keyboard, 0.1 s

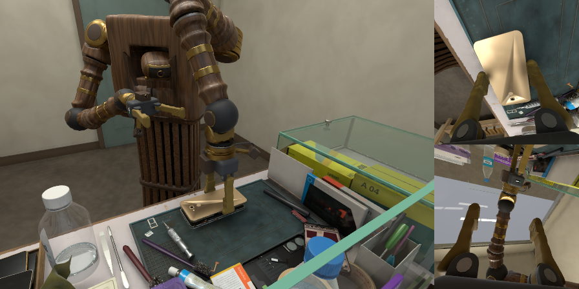R -131 201 595, 72 1 -69, 69 0 72, 95. L 18 361 468, 2 100 0, 51 -1 -86, 73. Camera 397, 2 42 91, 100 -4 0

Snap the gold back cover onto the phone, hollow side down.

L> f1 s2 i1 x6
